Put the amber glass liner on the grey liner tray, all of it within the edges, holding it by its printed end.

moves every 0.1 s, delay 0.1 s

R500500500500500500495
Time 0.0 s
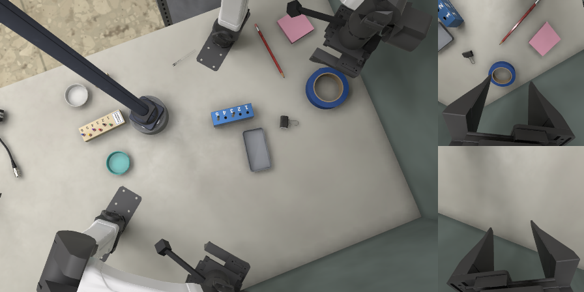C585 R491704200500600500549499587075 L560692324500600500549500587075

R500500502500499499500
R501500505501497498496
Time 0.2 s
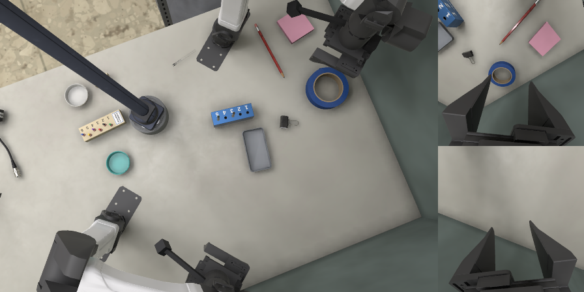C585 R491704200500600501549499587070 L560692324500600500549500587075

R503501510502494495500
R505501517503490493495
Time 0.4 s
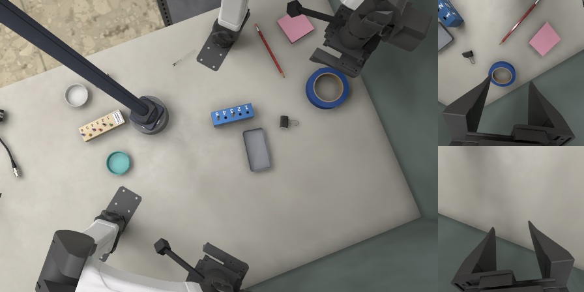C585 R491704201503600502546497589066 L560692324500600500549500587075

R506501524503487490500
R507501528504484488496
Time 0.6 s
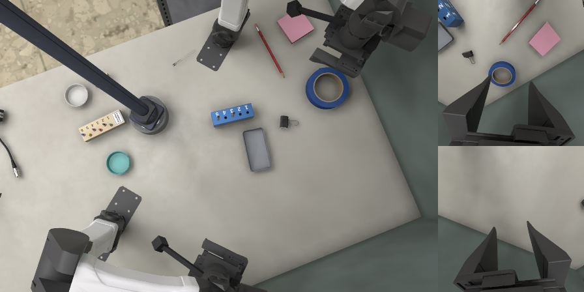C585 R492704204507600503541494591061 L560692324500600500549500587075

R507500530505483487500
R507500532505482487495
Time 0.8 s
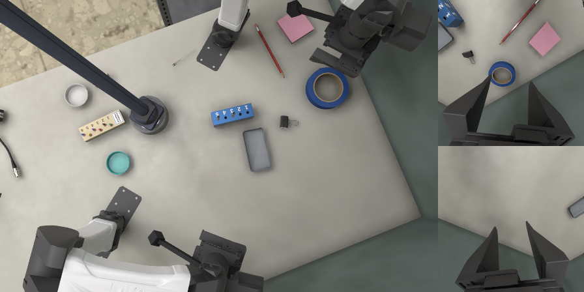C585 R493704211516598508527488595057 L560692324500600500549500587075

R507500533505483487500
R507500532505483487496
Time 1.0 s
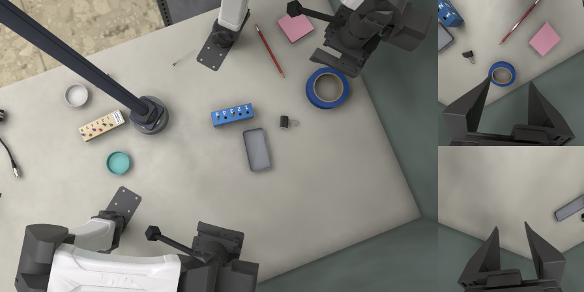C585 R494704217523596514515483597052 L560692324500600500549500587075

R508500532505483487500
R507500533505482486495
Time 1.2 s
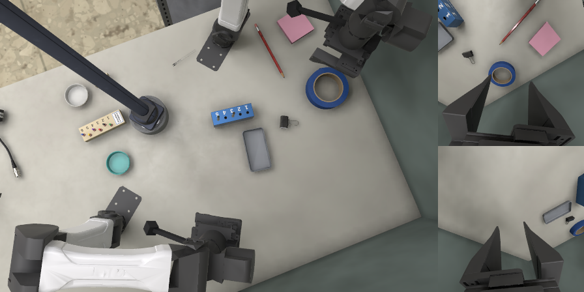C585 R496704223529594519503479598048 L560692324500600500549500587075

R507501533505482486500
R507501533505482487495
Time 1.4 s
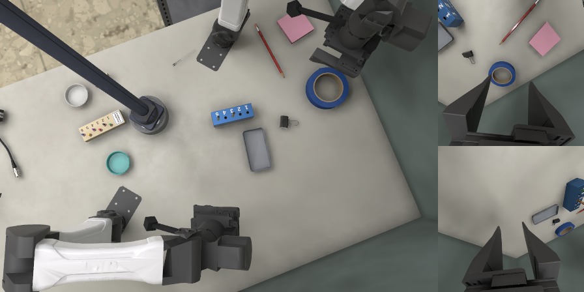C585 R497704229534590526490476597043 L560692324500600500549500587075

R507501533505483487500
R507500533505483487496
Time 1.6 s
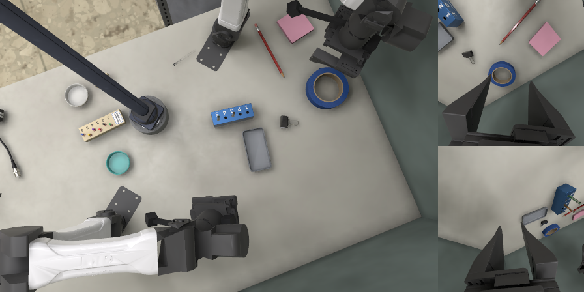C585 R498705235538586533477474594038 L560692324500600500549500587075

R506500533505483487500
R506500532504482487495
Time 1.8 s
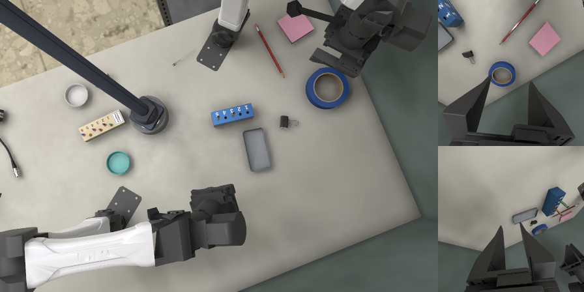C585 R499705241541582540465474590034 L560692324500600500549500587075

R505501532504482487500
R506501532505482487496
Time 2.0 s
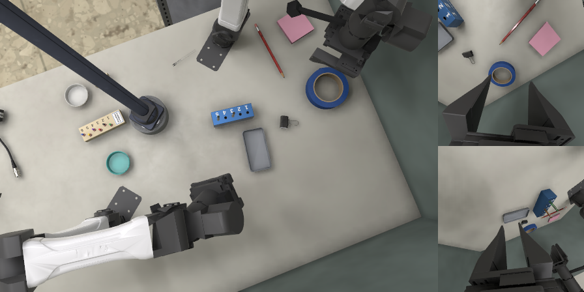C585 R500705247543577547453475585029 L560692324500600500549500587075

R506501531505482487500
R506500531505483486500
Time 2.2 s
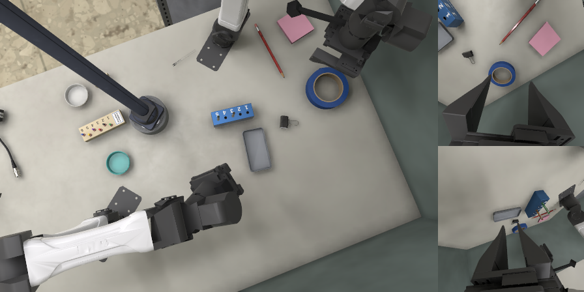C585 R501705252543573552445476580025 L560692324500600500549500587075

R506501530505483486500
R505502529505482487500
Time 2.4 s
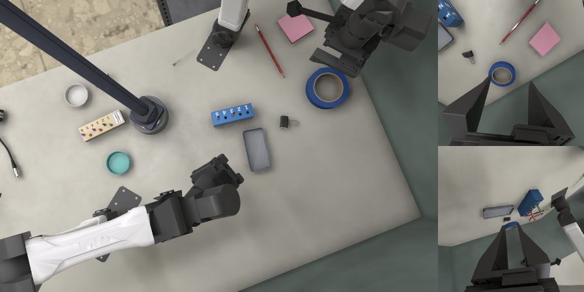C585 R502705259544566561432480571025 L560692324500600500549500587075

R505502528505482487500
R506503527505482487500
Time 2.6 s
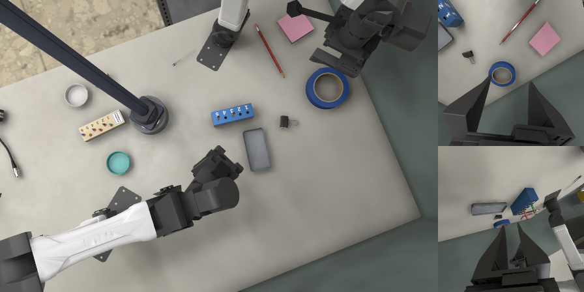C585 R503706264541561568423484562025 L560692324500600500549500587075

R506503525505483487500
R505503524505483488500
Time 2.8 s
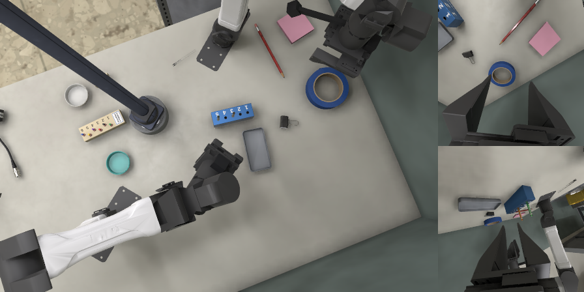C585 R504706268539557573417488555025 L560692324500600500549500587075

R504503521504485489500
R504503517503487490500
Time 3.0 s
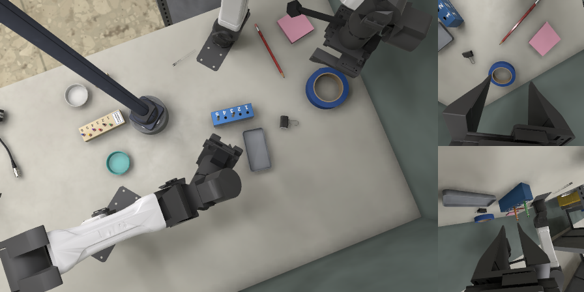C585 R505707272536551578411493545025 L560692324500600500549500587075

R503502512503490493500
R502501509502493495500
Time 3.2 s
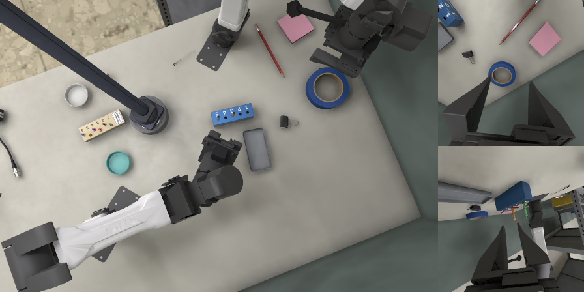C585 R506707275533548581408497538025 L560692324500600500549500587075

R501501506501495497500
hold
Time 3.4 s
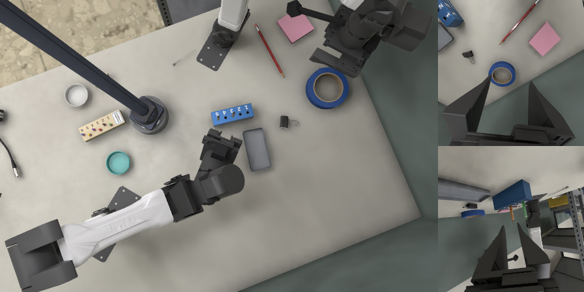C585 R506707276531546583406499535025 L560692324500600500549500587075

hold
hold
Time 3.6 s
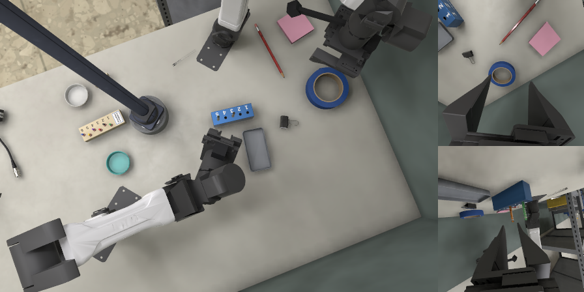C585 R506708276530546583406500534025 L560692324500600500549500587075

R501501505502499499500
R503503509
R505507516504499499500
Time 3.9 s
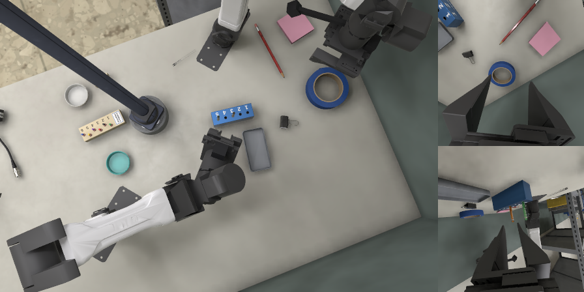C585 R507708277530545584406500534025 L560692324500600500549500587075

R507510522505499498500
R509510524
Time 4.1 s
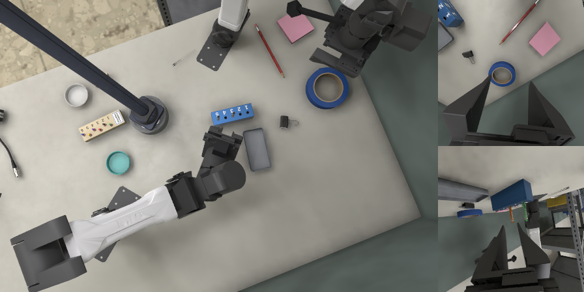C585 R508710280530543585406500533025 L560692324500600500549500587075

R509509523503500499500
R508507520502500499500
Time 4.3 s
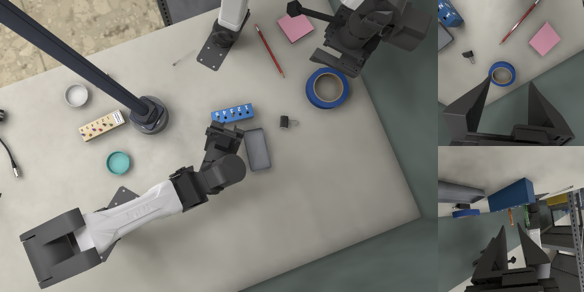C585 R509711285530541586405500532025 L560692324500600500549500587075

R506504516502500499500
R505502511
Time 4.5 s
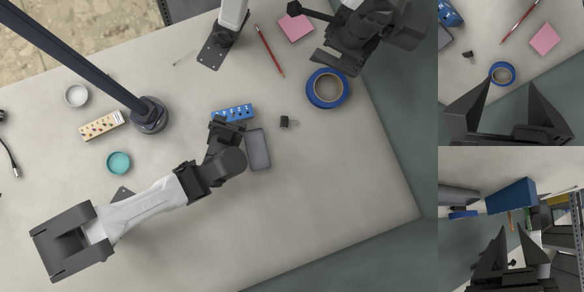C585 R510713288530540587405500532025 L560692324500600500549500587075

R504501507
R503500504
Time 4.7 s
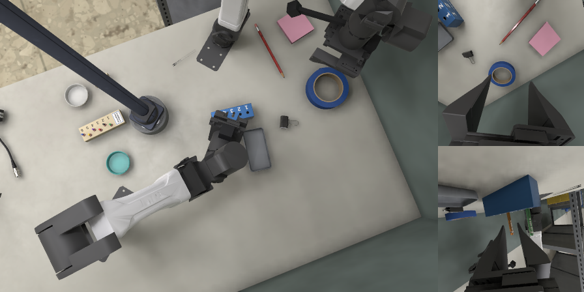C585 R511713290529539587405500532025 L560692324500600500549500587075

hold
hold
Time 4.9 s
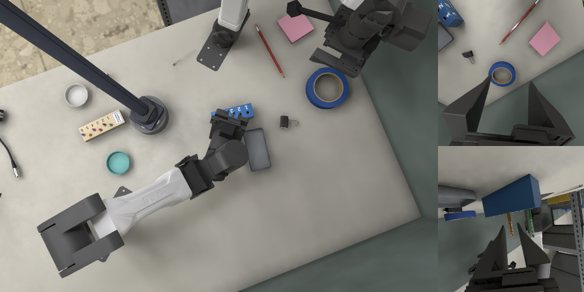C585 R511713291529539587405500532025 L560692324500600500549500587075

hold
R501499501500501500489
R501498501500501500482
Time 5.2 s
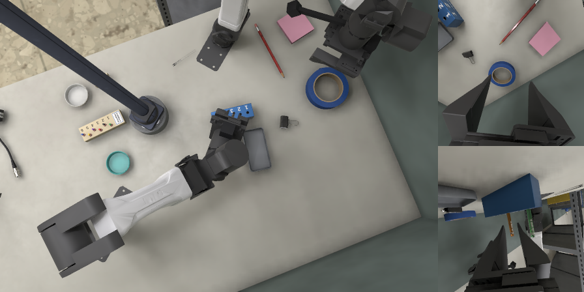C585 R511713291529539587405500532025 L560692324500600500549500587075

hold
R501499500500500500497
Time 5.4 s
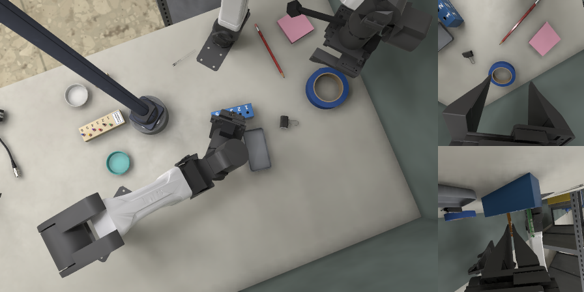C585 R511713291530539587405500532006 L560692324500600500549500587075

hold
hold
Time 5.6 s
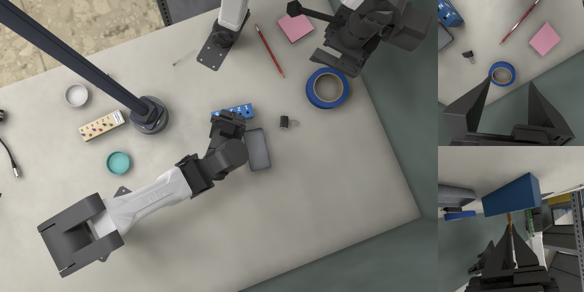C585 R511713291530539587405500532005 L560692324500600500549500587075

R501496500500500500508
R501493500
R500486501
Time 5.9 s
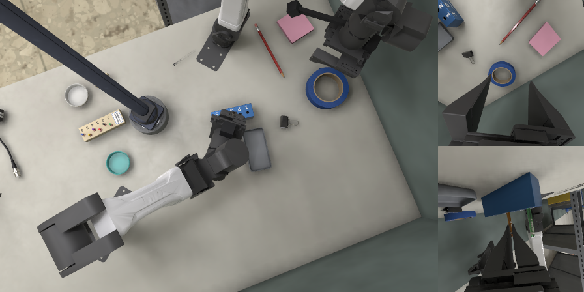C585 R511713291530539587405500532005 L560692324500600500549500587075

R500480501
R500475500
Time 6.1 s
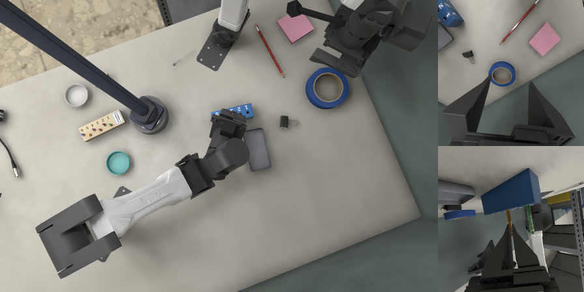C585 R511711291529539587405500532006 L560692324500600500549500587075

R500473500501501500500
R500477500501505504500
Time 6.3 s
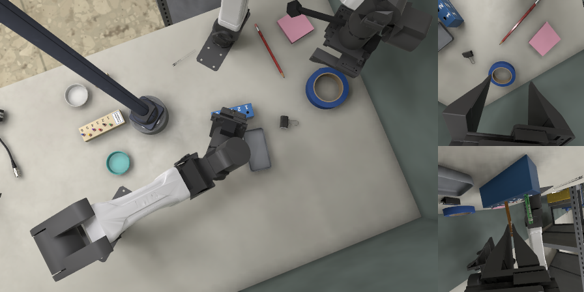C585 R511707291530539587405500532006 L560692324500600500549500587075

R501484499501509508500
R502492498501513512500
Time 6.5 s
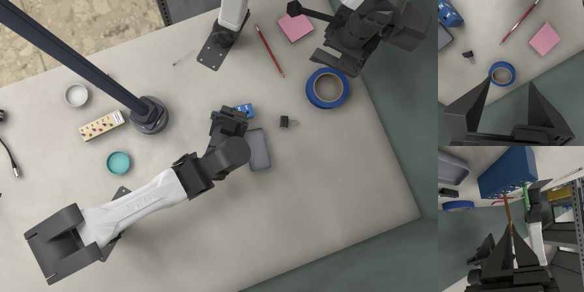C585 R511702291531539587406498534006 L560692324500600500549500587075

R502495498501514514500
R503497497501515515500
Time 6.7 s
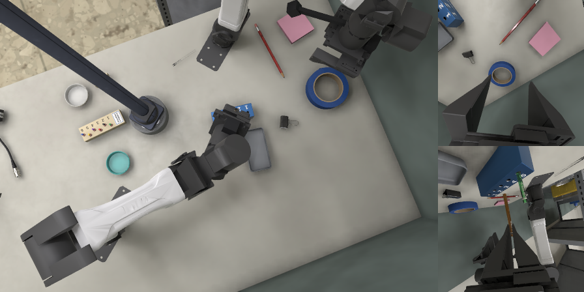C585 R512700291535541584411489543006 L560692324500600500549500587075

R504498496501516515500
R504499494502516515500
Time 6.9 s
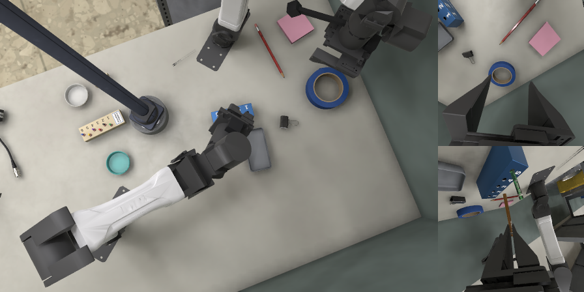C585 R512700290539545581417480551006 L560692324500600500549500587075

R504500494502516515500
R504502494501515515500
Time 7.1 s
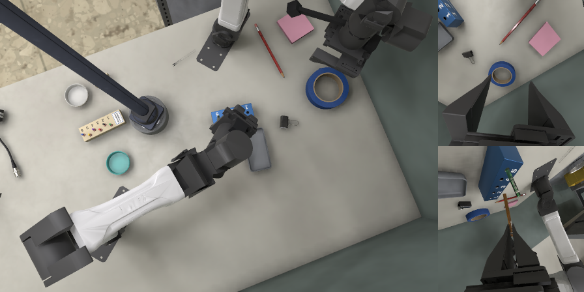C585 R513700289542547578423474558006 L560692324500600500549500587075

R505503493501516516500
R505504492501516516500
